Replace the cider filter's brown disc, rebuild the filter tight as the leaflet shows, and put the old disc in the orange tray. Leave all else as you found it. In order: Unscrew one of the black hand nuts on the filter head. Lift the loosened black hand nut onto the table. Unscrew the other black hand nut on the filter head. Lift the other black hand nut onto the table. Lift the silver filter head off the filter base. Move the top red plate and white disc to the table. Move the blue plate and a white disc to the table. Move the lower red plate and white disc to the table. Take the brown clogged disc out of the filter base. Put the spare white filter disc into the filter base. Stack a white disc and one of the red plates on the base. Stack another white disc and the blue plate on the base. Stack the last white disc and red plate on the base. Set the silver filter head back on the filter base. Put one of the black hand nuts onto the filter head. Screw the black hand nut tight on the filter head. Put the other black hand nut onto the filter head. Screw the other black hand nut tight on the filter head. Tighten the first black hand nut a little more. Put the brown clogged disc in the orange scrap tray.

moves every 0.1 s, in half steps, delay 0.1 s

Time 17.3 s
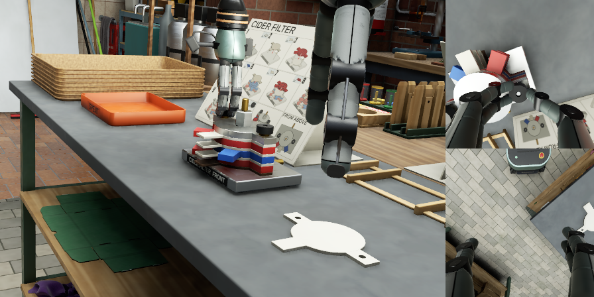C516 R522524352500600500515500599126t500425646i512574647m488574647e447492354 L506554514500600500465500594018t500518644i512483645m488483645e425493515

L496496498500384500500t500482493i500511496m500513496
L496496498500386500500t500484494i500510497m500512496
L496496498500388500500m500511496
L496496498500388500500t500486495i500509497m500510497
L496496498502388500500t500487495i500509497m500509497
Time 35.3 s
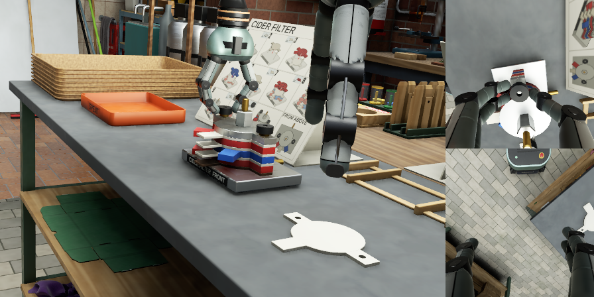C516 R522524352500600500515500599126t500425646i512574647m488574647e447492354 L506553513500600500599500516026t500522646i512479646m488479647e425493516

L498496498t500489496i500507498m500508497
Lt500486494i500509497m500510496
hold
L496496498500480500500t500488496m500510497
L494496498500446500500t500486495i500507498m500512496
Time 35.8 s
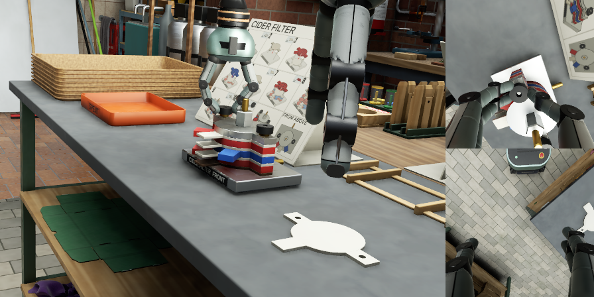C516 R522524352500600500515500599126t500425646i512574647m488574647e447492354 L506553513500600500599500510020t500519644i512483645m488481646e426493515

L496496498500416500500t500485495i500508498m500513496
L496496498500398500500t500483493i500509497m500514495
L496496498500388500500t500482493
L496496498502388500500t500484494i500508497m500513496
L496496498502386500500t500485494i500507497m500512496
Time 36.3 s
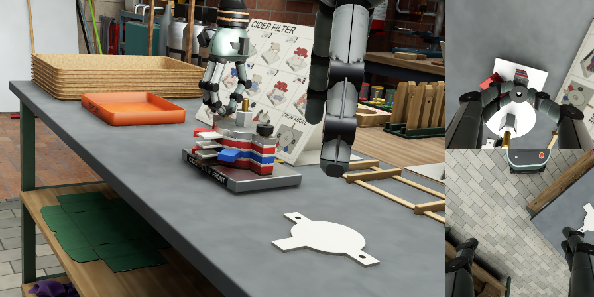C516 R522524352500600500515500599126t500425646i512574647m488574647e447492354 L506553514500600500557500582019t500519645i512484645m488481646e426493515

L496496498500384500500t500486495i500506498
L496496498500384498500t500487495m500511496
L496496498500388500500
L496496498500386500500i500506498
L496496498500386500500
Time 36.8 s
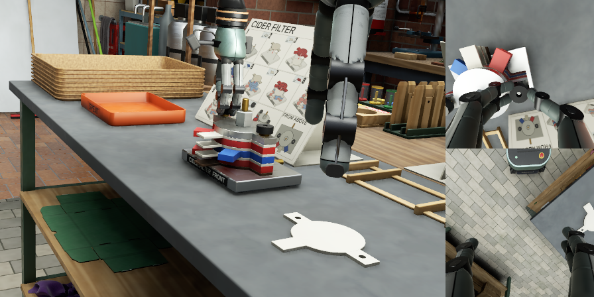C516 R522524352500600500515500599126t500425646i512574647m488574647e447492354 L505553513500600500456500590020t500519645i512483645m488481646e425493516

L496496500500386500500t500488496m500511497
L496496500500386500500
L496496500502384500500
L498496500502386500500
L498496500500388500500t500490496i500506498
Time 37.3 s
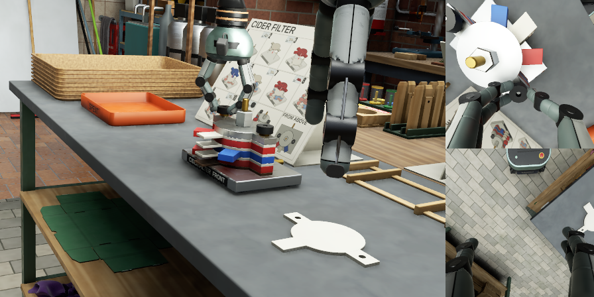C516 R522524352500600500515500599126t500425646i512574647m488574647e447492354 L505553513500600500400500504020t500519645i512483645m488481646e425493516

L498496500500386500500t500491497i500505499m500510497
L496496500500388500500i500504499m500509497
L496496500500384500500t500491497
L496496500500386500500t500492497
L496496500500386500500i500503499m500508498
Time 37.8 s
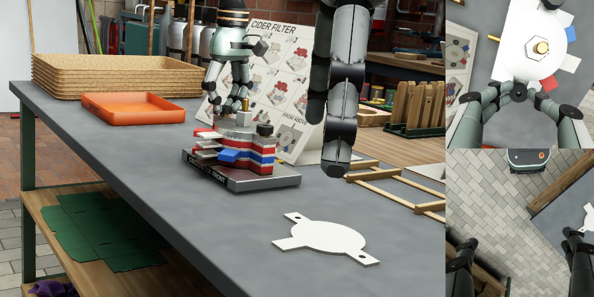C516 R522524352500600500515500599126t500425646i512574647m488574647e447492354 L506553513500600500448500415020t500519645i512483646m488481646e426493516

L496496500500386500500
L496496500500386500500t500493498
L496496500500386500500
L496496500500386502500m500507498
L494498500500388502500i500502499
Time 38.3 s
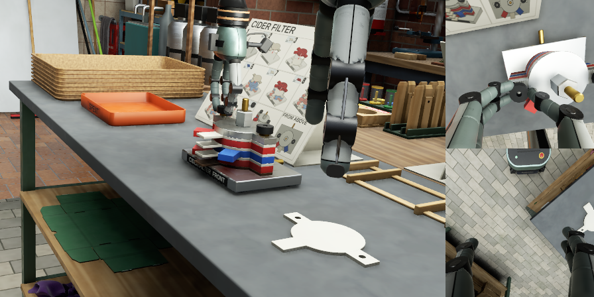C516 R522524352500600500515500599126t500425646i512574647m488574647e447492354 L506553513500600500550499414021t500520646i512483646m488481646e426493516

L494498498500396500500t500496499i500501500m500504499
L494496498502418500500t500499500i500501500m500501500
L496496498500456500500t500501500i500499500m500499500
L496498498500502500500t500502500i500497500m500497500
L496498498500548500500t500503500i500496500m500496500
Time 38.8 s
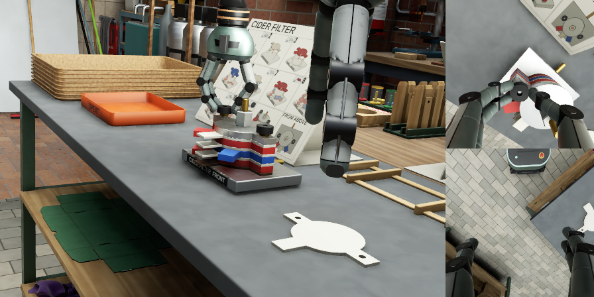C516 R522524352500600500515500599126t500425646i512574647m488574647e447492354 L506553513500600500594500465023t500522646i512482646m488481647e426493516

L496498498500584500500t500503499i500496500m500496500
L498498498500604500500
L496498498500610500500t500502500
L496496498500612500500t500501500i500498500m500499500
L496496500500614500500i500498501
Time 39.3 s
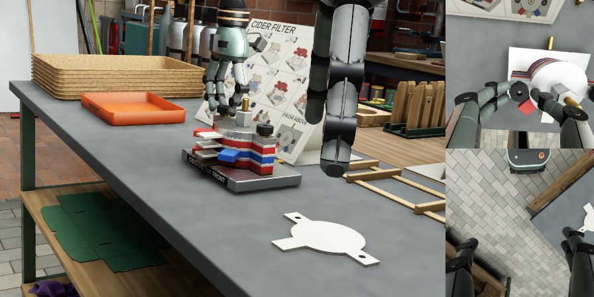C516 R522524352500600500515500599126t500425646i512574647m488574647e447492354 L505553513499600500534500406031t500525645i512478646m488476647e426493515

L498496500500612498500
L498498498500612498500
L496498498500614500500
L496496500500612500500
L496496500500614500500
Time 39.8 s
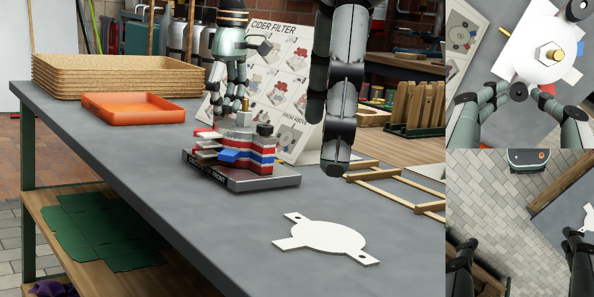C516 R522524352500600500515500599126t500425646i512574647m488574647e447492354 L505553513500600500434500425033t500526645i512476647m488476647e425493516

L496496500500612500500
L498496500500612500500
L498498500500614500500
L498498498500612500500
L498496498500612500500
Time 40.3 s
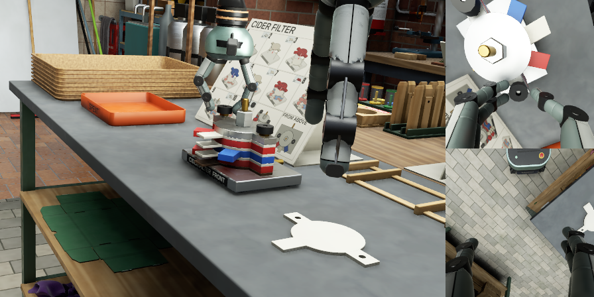C516 R522524352500600500515500599126t500425646i512574647m488574647e447492354 L505553513500600500402500521033t500526645i512476647m488476647e425493516

L498496500500612500500
L498498500500612500500
L498498500500614500500
L498496498500614500500
L498496498500614500500
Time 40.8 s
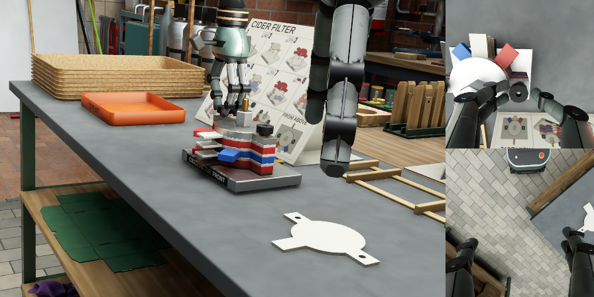C516 R522524352500600500515500599126t500425646i512574647m488574647e447492354 L505553514500600500472500596033t500526645i512476647m488476647e426493516

L498498498500612498500
L498498498500614498500
L498496500500612500500
L498496498500612500500
L498498498500612500500t500495500i500505500m500505500
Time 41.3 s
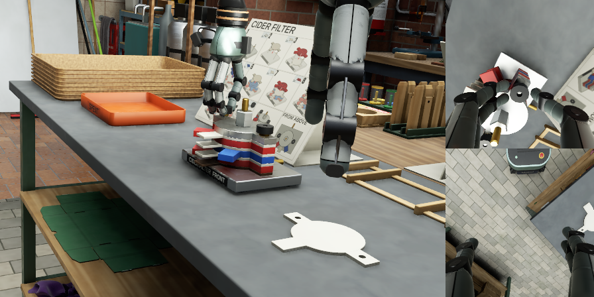C516 R522524352500600500515500599126t500425646i512574647m488574647e447492354 L506553514500600500570500572033t500526645i512476647m488476647e426493516

L498498498500602500500
L498496498500574500500t500495500i500505500m500505500
L496498498500514500500t500496499i500504499m500504499
L496498498500450500500t500489496i500508497m500508497
L496498498500410500500t500488495i500508497m500508497
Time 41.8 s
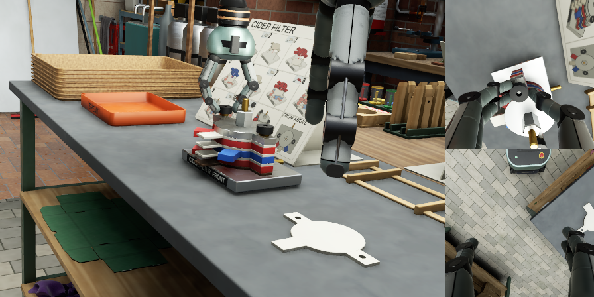C516 R522524352500600500515500599126t500425646i512574647m488574647e447492354 L506553513500600499596500527023t500521645i512482646m488481646e426493515

L496496500502394500500t500489496m500509497
L496496500502388500500
L496496500500386500500t500486495i500509497m500511496
L496496500500386498500t500485494i500510497m500512496
L494496500500386500500
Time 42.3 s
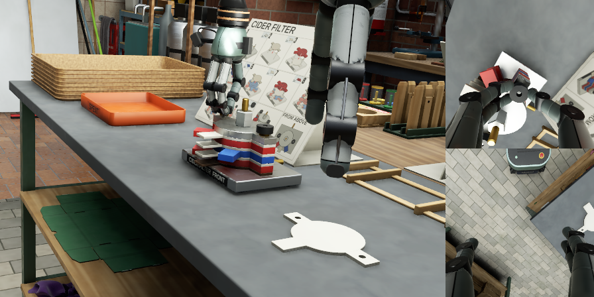C516 R522524352500600500515500599126t500425646i512574647m488574647e447492354 L506553514500600500529500596020t500519645i512483646m488481646e425493516

L496496498500388500500t500486495
L496496498500386500500t500487495i500509497
L496494498502386500500m500511497
L496494498500388500500t500488496i500508498
L496494498500386500500
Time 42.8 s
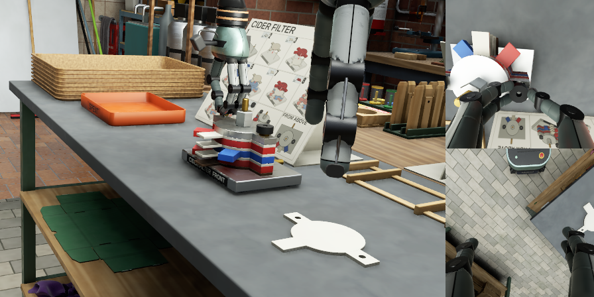C516 R522524352500600500515500599126t500425646i512574647m488574647e447492354 L505553513500600500431500572020t500519645i512483646m488481646e425493516

L496494498500386500500m500510497
L496494498500386500500t500490497i500507498m500509497
L496492498500388500500t500492497i500506498m500507498
L496492498502388500500t500494498i500505498m500506498
L496494498502388500500t500495498i500504498m500505498
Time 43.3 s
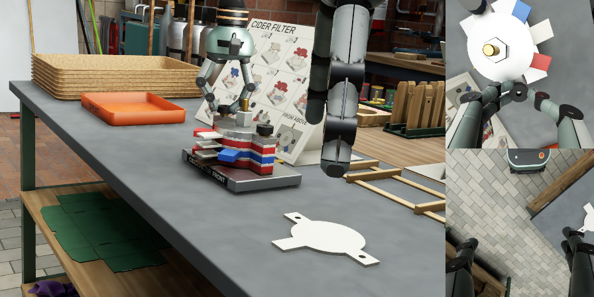C516 R522524352500600500515500599126t500425646i512574647m488574647e447492354 L505552513500600500403500474020t500520645i512483646m488481646e425492516

L498496498500392500500i500503499
L498496500500406500500i500504499m500506498
L496496498500430500500t500492497i500506498m500507498
L496496498500464500500t500490496i500507497m500509497
Lt500489496
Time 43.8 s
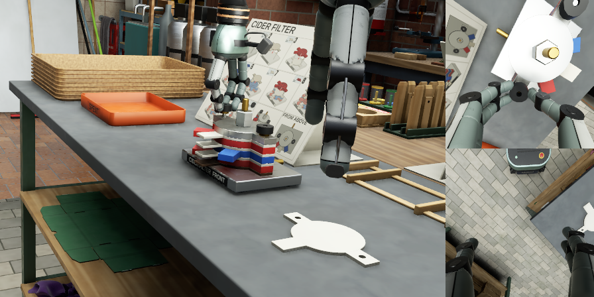C516 R522524352500600500515500599126t500425646i512574647m488574647e447492354 L505552513499600500454500411021t500520645i512483646m488481646e426492516

Li500508498m500510497
L496496500500500498500t500488496i500509498m500511497
Li500509497m500511496
hold
Lt500490497i500507498m500509497
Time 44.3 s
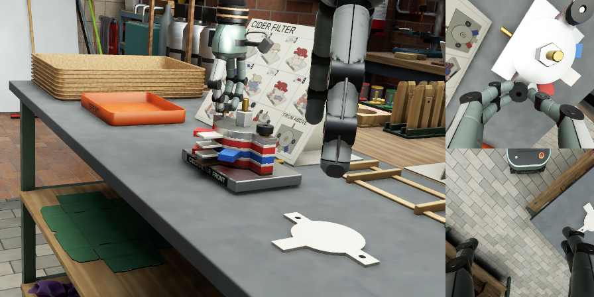C516 R522524352500600500515500599126t500425646i512574647m488574647e447492354 L505552513500600500455500411020t500519645i512483646m488481646e425492516

hold
Li500506498
Lt500491497m500508498
Lt500492497i500505498m500507498
hold
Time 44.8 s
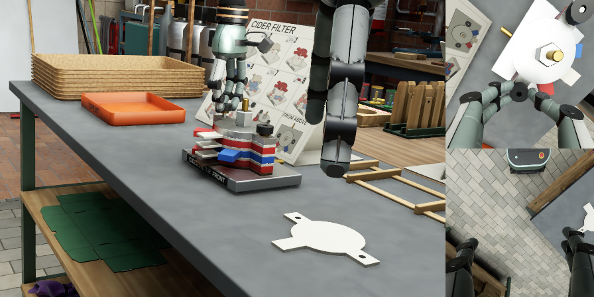C516 R522524352500600500515500599126t500425646i512574647m488574647e447492354 L505552513500600500455500411020t500520645i512483646m488481646e425492516

Lt500493498i500504499m500506498
hold
hold
hold
hold
L496478500500504500500t500494498
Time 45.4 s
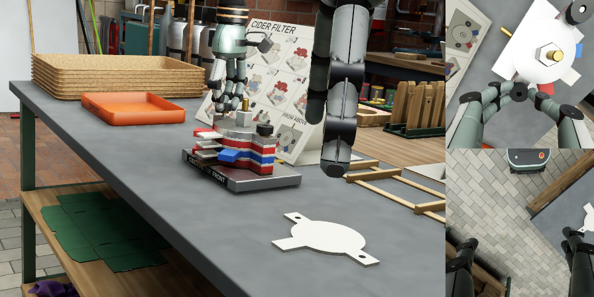C516 R522524352500600500515500599126t500425646i512574647m488574647e447492354 L505552513500600500455500411021t500520645i512483646m488481646e425492516

L494460508500512500500i500504499
L486470533500546500500
L478492559500582500500m500505498
L476516569500594500500
L478534569500592500500
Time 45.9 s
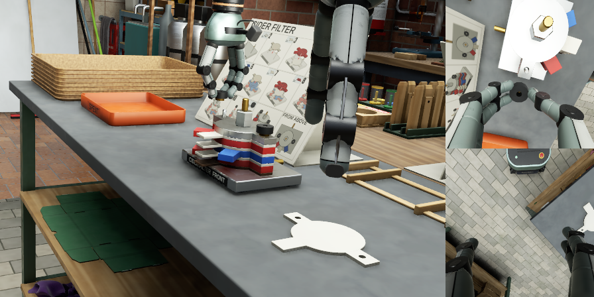C516 R522524352500600500515500599126t500425646i512574647m488574647e447492354 L502549524500600500416500445021t500520645i512483646m488481646e422483524

L478542565500588500500m500506498
L478542563500588500500t500493497m500507498
L478542561500586500500i500505498
L478542561500586498500
L478540559502586498500t500491497i500506498m500509497
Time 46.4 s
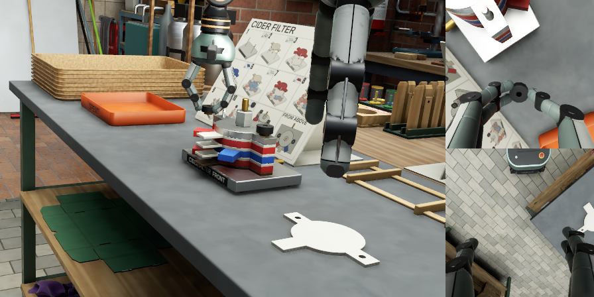C516 R522524352500600500515500599126t500425646i512574647m488574647e447492354 L497561542500600499403500523021t500520645i512483646m488481646e421483525

L478540559502584500500t500488496i500508498m500510497
L481538555502578500500t500487496m500511497
L481538553500576498500t500488496i500508497
L483536545500564498500t500490497m500510497
L488534531502548500500t500493498i500505498m500507498
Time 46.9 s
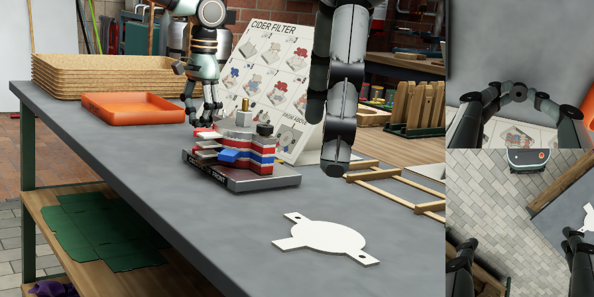C516 R522524352500600500515500599126t500425646i512574647m488574647e447492354 L492572557500600499441501581020t500519645i512483646m488481646e426486521

L493524514502526500500t500498500i500501500m500501500
L496514502t500501500i500499501m500499500
Lt500502499i500497500m500497499
Lt500503500i500496500m500496500
Lt500505500i500493500m500495500
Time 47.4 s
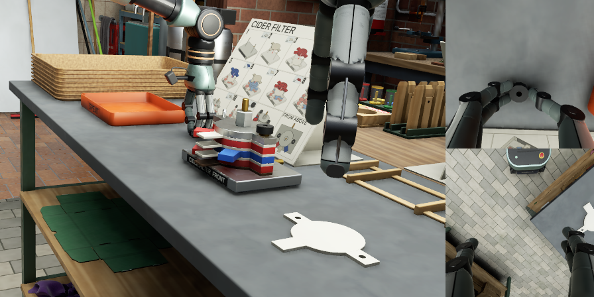C516 R522524352500600500515500599126t500425646i512574647m488574647e447492354 L491577559500600500450500587026t500522645i512480646m488479646e429488518

Lt500506500i500492500m500494500
Lt500505500m500495500
hold
L498490496i500498500
L500470494500504500500t500501500
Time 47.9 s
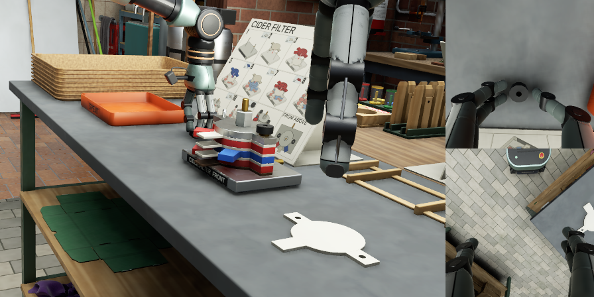C516 R522524352500600500515500599126t500425646i512574647m488574647e447492354 L491576559500600500450500587039t500528645i512473646m488473646e429488519

L505448482500514500500t500502500i500498500m500498500
L517436453500534500500
L527430422500554500500i500499500m500499500
L534430406500566500500
L536434404500570500500
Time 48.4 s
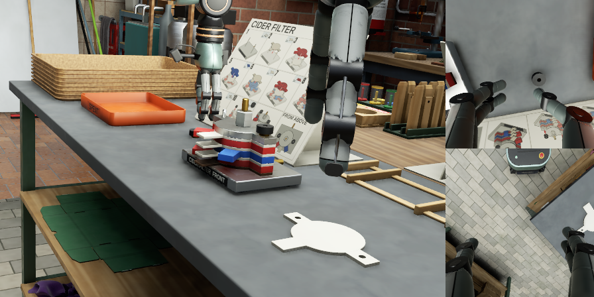C516 R522524352500600500515500599126t500425646i512574647m488574647e447492354 L497560544500600501486499599042t500530645i512471646m488471646e422483524

L538434404498570500500
L538436404498570500500
L540438400500574500500
L540444398500574500500
L541450396498574500500
